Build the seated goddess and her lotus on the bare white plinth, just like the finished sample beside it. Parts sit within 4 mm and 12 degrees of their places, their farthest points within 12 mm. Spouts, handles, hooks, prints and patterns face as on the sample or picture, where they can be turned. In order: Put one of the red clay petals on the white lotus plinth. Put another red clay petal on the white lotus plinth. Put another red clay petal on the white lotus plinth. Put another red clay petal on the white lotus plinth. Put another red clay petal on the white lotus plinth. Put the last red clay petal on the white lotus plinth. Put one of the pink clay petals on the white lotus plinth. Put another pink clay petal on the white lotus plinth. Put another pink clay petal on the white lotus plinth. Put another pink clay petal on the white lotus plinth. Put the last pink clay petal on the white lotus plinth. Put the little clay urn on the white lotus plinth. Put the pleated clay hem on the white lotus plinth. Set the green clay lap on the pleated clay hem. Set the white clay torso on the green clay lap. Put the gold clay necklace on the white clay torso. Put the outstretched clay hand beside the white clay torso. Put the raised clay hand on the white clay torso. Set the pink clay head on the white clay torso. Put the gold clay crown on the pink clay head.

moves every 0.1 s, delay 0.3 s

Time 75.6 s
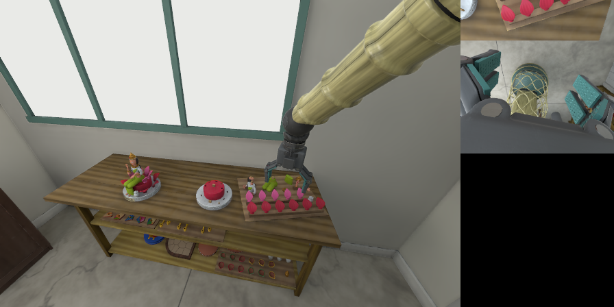C530 R548598369500600500589500455112e560468273 E527530

hold
B500500504
B502500513
B504500526
R498501502 B505500539
B506500550
B508500559
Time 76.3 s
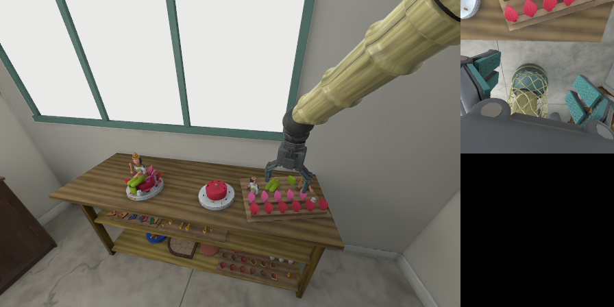C530 R548597369500600501589500455112e560468273 E527530

R499499500 B509501567
B510501573
B510501575
B510501575
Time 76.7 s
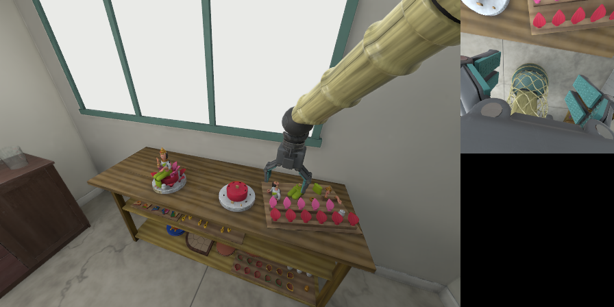C530 R547598369500600501589500455112e560468273 E527530

B510501573
B509501568
B508501561
B508500553
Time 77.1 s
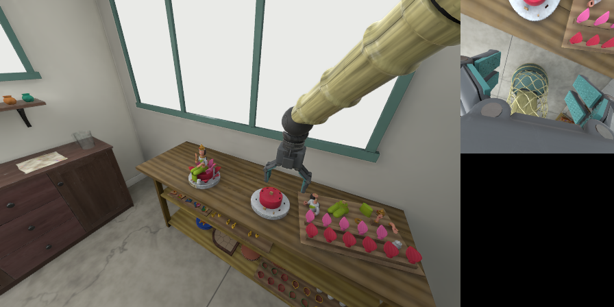C530 R547598369500600500589500455112e560468273 E527530

B506500543
R501500499 B504500532
B502500518
hold
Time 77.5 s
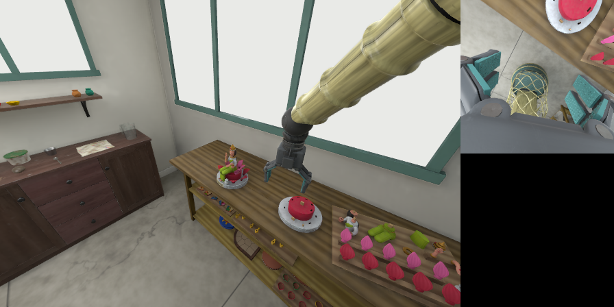C530 R547598369500600500589500455112e560468271 E527530

R502499499
hold
R500500500
hold
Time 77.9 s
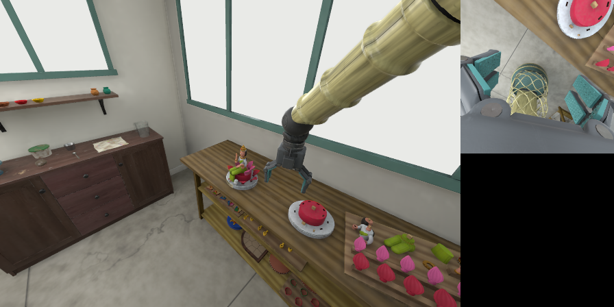C530 R548597369500600500589500455112e560468273 E527530

hold
hold
hold
E486502
E459507
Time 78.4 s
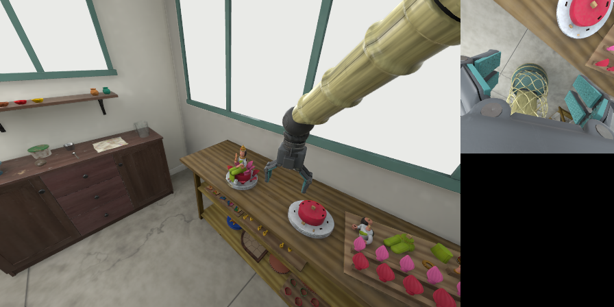C530 R548597369500600500589500455112e560468273 E527530

E425513
E395519
E378522
E377522
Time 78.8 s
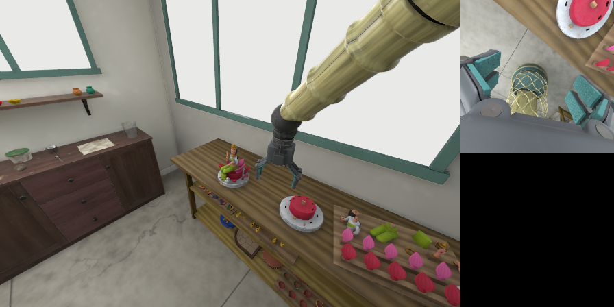C531 R528597375500600501595500468112e553468281 E519531

E393519
E425513
hold
hold
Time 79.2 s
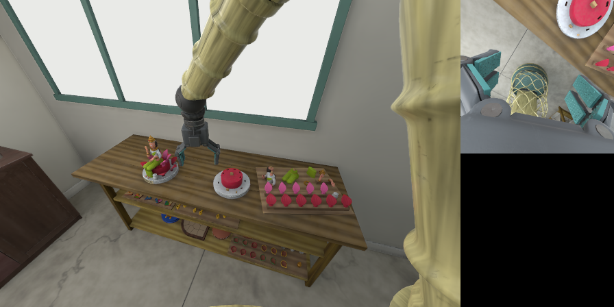C536 R454595371500600501598500518112e522466301 E489536

hold
hold
hold
hold
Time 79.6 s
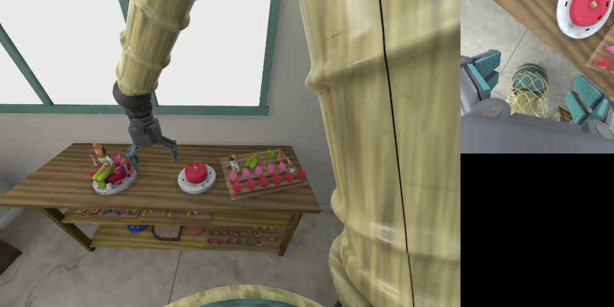C538 R434595363500600500595500532112e512466304 E481538

hold
R509506504
R520513508500501500460
R533521514499501500460
R542526518499501500460
R548531521500502500500
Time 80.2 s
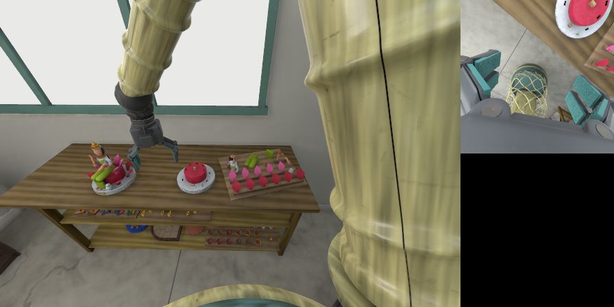C538 R437597364500600501595500532112e513466305 E481538

R550532522500502499500
R551533521500501499500
R552533521500502499461
R552533522500502499500e522512527
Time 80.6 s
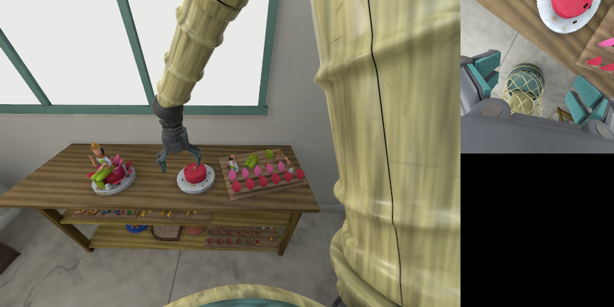C538 R456609372499600499596501530108e519467312 E481538

R551533522500502499500e523514529
R551532521e521515527
R549530521500501500500e520515525
R543528519500501500500e517515523
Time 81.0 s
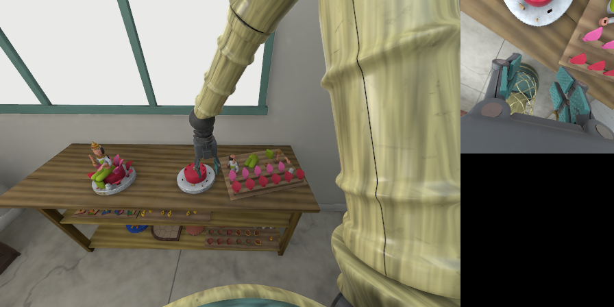C538 R481625383500600498596500527062e531474328 E481538

R536524516500502499500e514514519
R526519511e509512514
R518515507e505509511
R510510504e501506507
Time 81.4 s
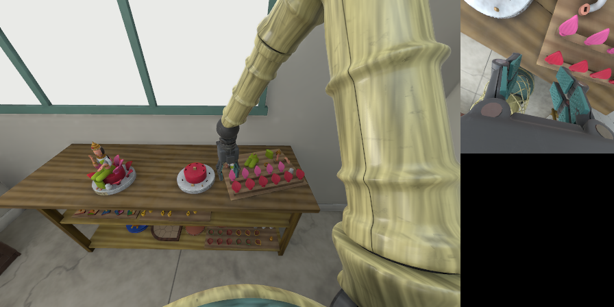C538 R498636391500600498597501525062e539479336 E481538

R506507503e500504505
Re499503502
R501501500
hold
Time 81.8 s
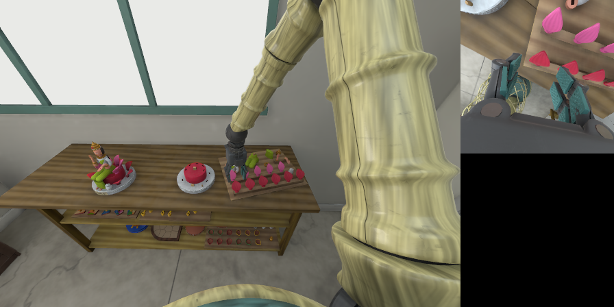C538 R506642394500600498597500525062e542483341 E481538

hold
hold
hold
R500508499499501500500
R501517499
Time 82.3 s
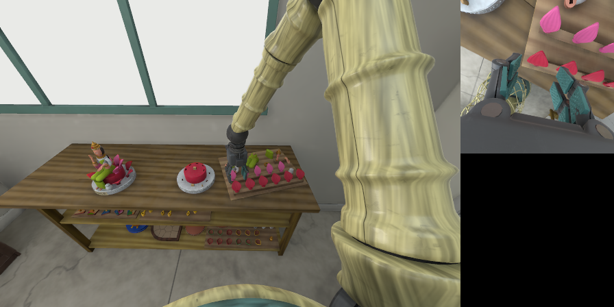C538 R506643394501600498597500525062e542484342 E481538

R501523499
R501524499
R500523498
R500521499
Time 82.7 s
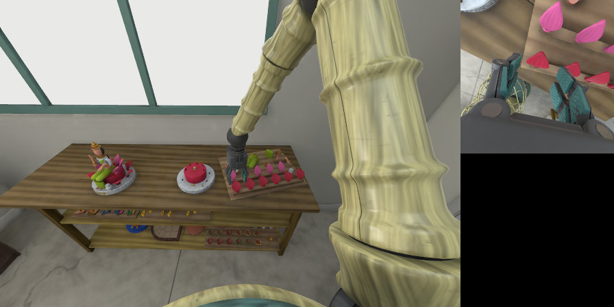C538 R507648394501600497597500524062e541486344 E481538

R500517500
R500512500
R500506499
hold
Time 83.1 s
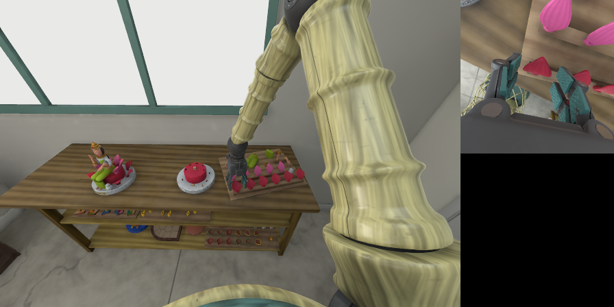C538 R507658394501600497597500524062e538492350 E481538

hold
R499499500500500500473
hold
R500500500
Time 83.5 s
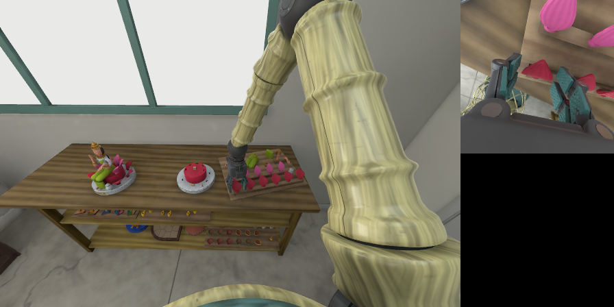C538 R507660393501600497597500524062e537495352 E481538

hold
hold
hold
R500498500
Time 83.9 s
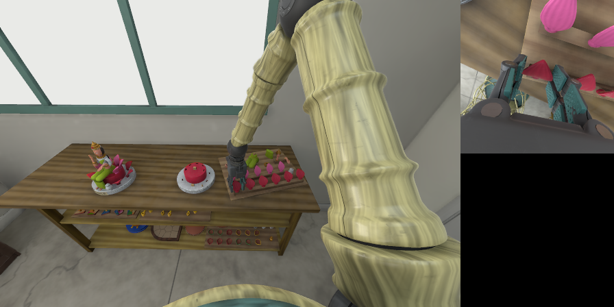C538 R507660394500600497597500524045e537494352 E481538

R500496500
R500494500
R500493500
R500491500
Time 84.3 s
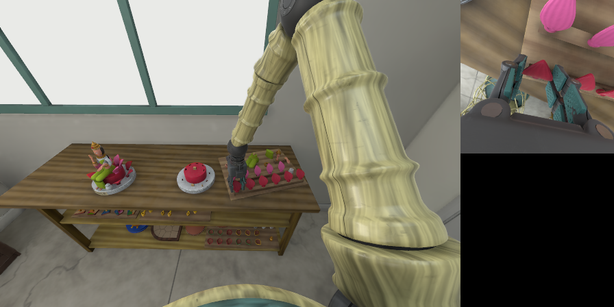C538 R507659393500600497597500524045e537494351 E481538

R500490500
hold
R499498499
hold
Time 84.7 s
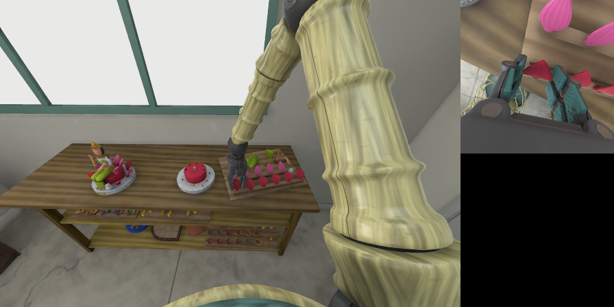C538 R507656394500600497597500524046e538492350 E481538

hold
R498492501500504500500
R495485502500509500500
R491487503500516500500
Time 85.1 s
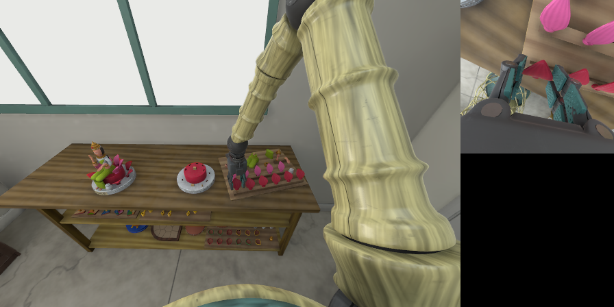C538 R507655393501600497597500524045e538491349 E481538

R488493504500522500500
R485497505500526500500
R484498506500529500500
R483498506501530499500
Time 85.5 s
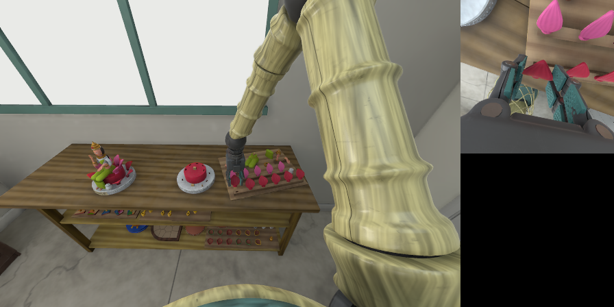C538 R504651395500600497600500506045e536489346 E481538

R483498506501530499500
R483498506501530500500
R484498506500530500500
R485498505500530500500
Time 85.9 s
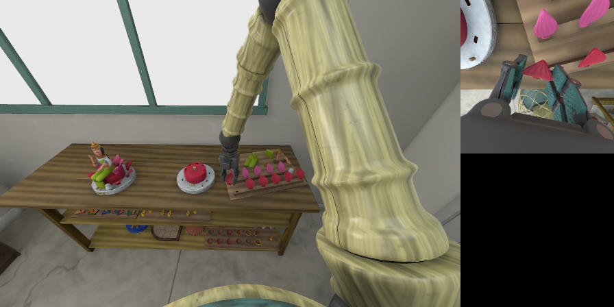C538 R496650397499600498591500458045e521489343 E481538

R483497506501529500500e474503492
R483497506501529500500e473504491
R484498505500530499500e470505490
R484498506500530499500e469507489
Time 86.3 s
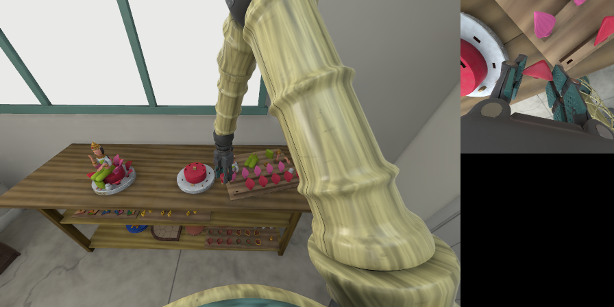C538 R489649400498600499563501422045e509490339 E481538

R483498506500530500500
R483498505501530500500
R484498506501530499500e481506493
R484498505500529499500e494504500
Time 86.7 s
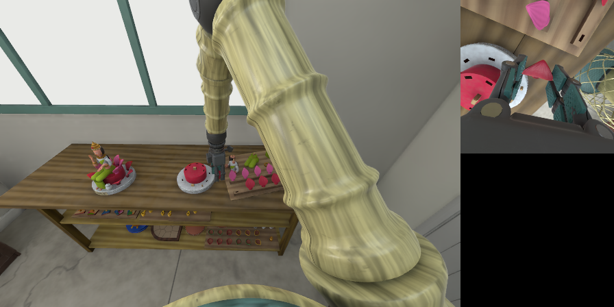C538 R483648402499600500527500404045e499492336 E481538

R485498506500528500500e500503503
R486499505500526500500e501503503
R488500504500523500500e497504501
R491503503500518500500e496505503
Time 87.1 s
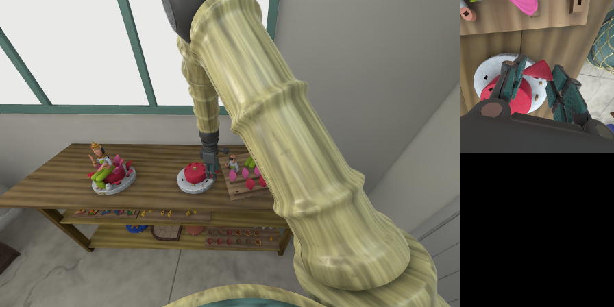C538 R475648405499600501477501403045e490495333 E481538

R494507502500512500500e499506506
R496510502500507500500e500507507
R498512501500504500500e498508506
R498510500e497506504
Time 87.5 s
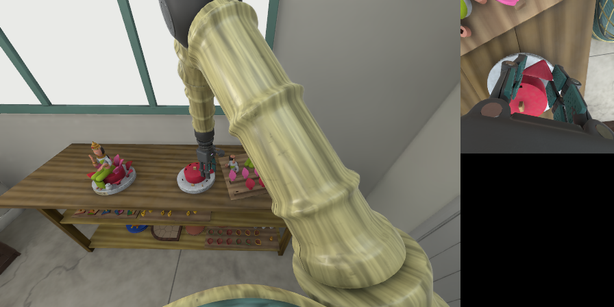C538 R471649407499600501451500413045e490497334 E481538

R499507499501501500500e498504503
hold
R500501500
R500500500
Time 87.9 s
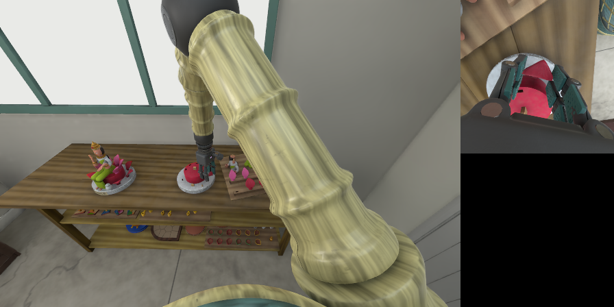C538 R470653407500600501448501415045e489500336 E481538

hold
R500500500
R499502501
R499504502500501500500
R498505502
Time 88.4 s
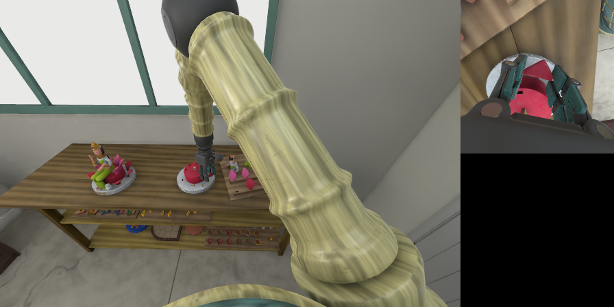C538 R470654407499600501448501415045e489500336 E481538

R498505501
R499504500501500500500
R500504500
R500505500
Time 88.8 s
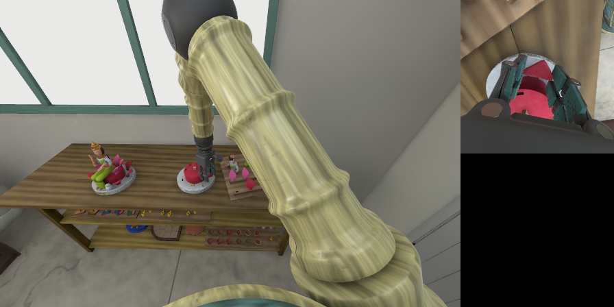C538 R469655408499600501447501415045e488501337 E481538

R501507500
R501508500
R500508500
R500509499
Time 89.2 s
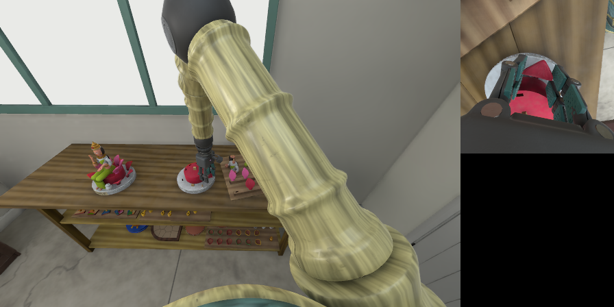C538 R469657408499600502447501415045e488502338 E481538

R500510499
R501511500
R501510500
R501510500
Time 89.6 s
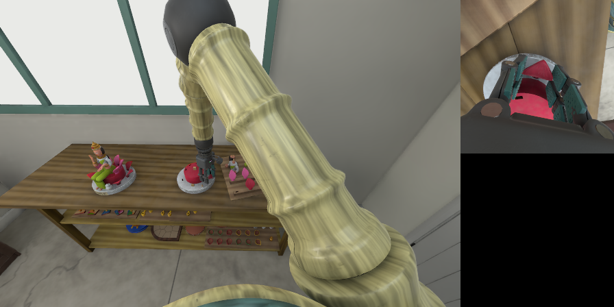C538 R469659408499600502447502415045e487504340 E481538

R500500500500500500500
hold
hold
hold
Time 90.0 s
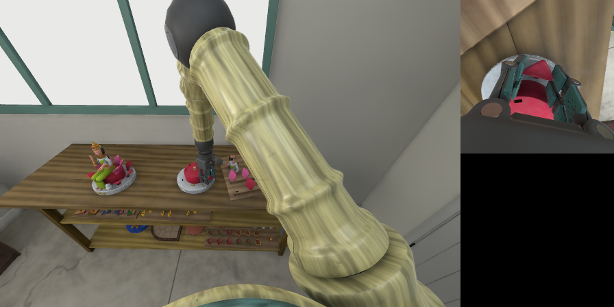C538 R469660408499600502447501415045e487505341 E481538

hold
hold
R500500500500500500511
hold
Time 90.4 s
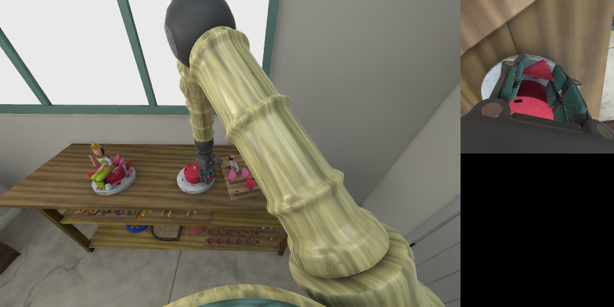C538 R469660408499600502447501415045e488505340 E481538

R500500499
R500500499500500499500
hold
R500492500
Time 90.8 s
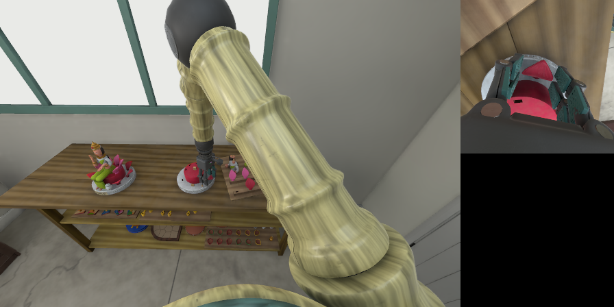C538 R469660408499600502447501415056e488504340 E481538

R500480500500500500506
R505472499500495500500
R511471497500486500500
R518479497499478501500
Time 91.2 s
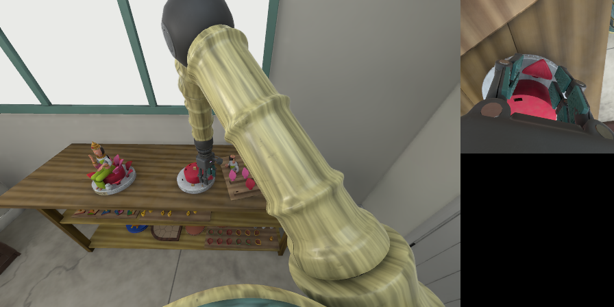C538 R469658408499600502447501415056e487504339 E481538

R523491497499472501500
R526500496499469500500
R525500495500468500500e541492514
R524499494500468500500
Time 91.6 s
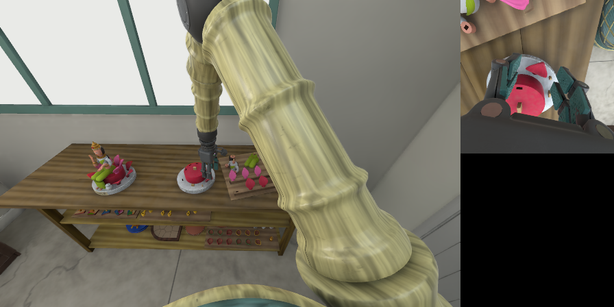C538 R475648407498600502469501405062e495495336 E481538

R526499495500468500500
R526500495499469500500
R525500496499469500500
R525500495499468500500
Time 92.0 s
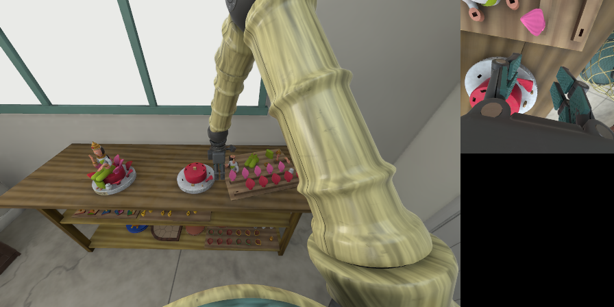C538 R487648404498600501523501403062e516491343 E481538

R525499495500468500500
R525499495500469500500e541499507
R525500495500469500500e542501506
R526500496499469500500e539501505
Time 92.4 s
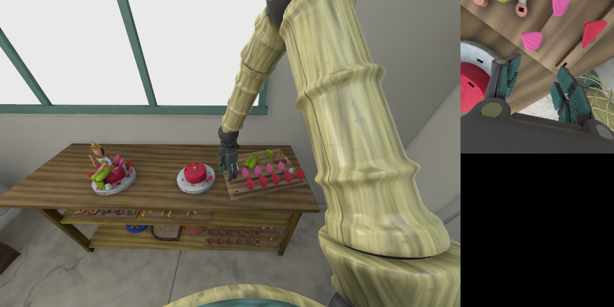C538 R499648402498600499566500425062e532489346 E481538

R526500495499468500500e537502503
R525499495500469500500e537502502
R524500495500470500500
R522499496500472500500
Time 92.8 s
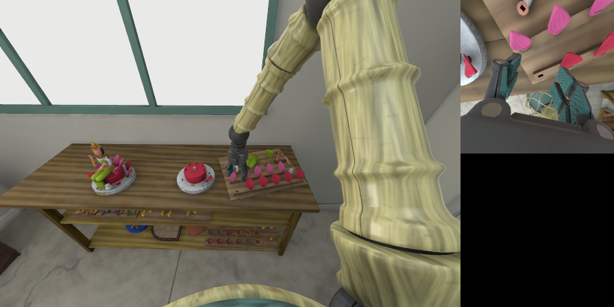C538 R509647401499600498591500459062e546490348 E481538

R520500496500475499500
R515501496500480499500
R511503497500486500500
R507504499500491500500
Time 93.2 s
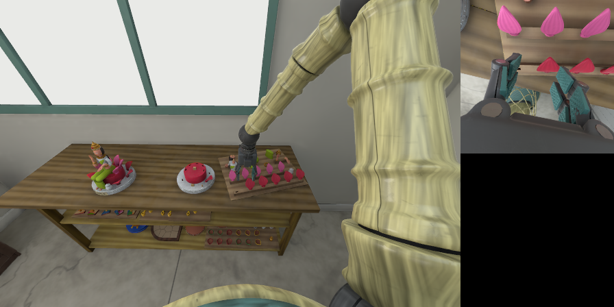C538 R519647399500600498600500502062e562491348 E481538

R505504499500494500500
R502503499500497499500
hold
R500500500500500500500
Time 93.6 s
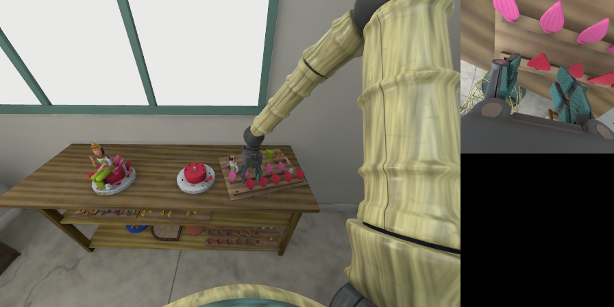C538 R524649398500600498597500523062e570492349 E481538

hold
hold
R500505500e502504503
R500512499
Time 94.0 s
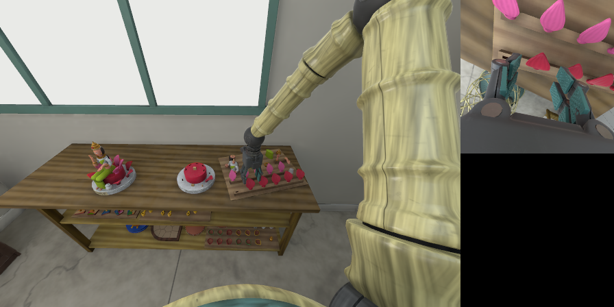C538 R524649398501600498597500524062e570493349 E481538

R500518499499501500500
R500520500
R500518500
R500513499
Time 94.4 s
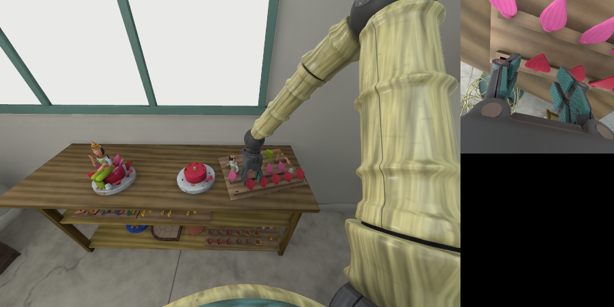C538 R524653398501600498597500524062e570494351 E481538

R500507499
hold
R500500500
R500500500500500500473
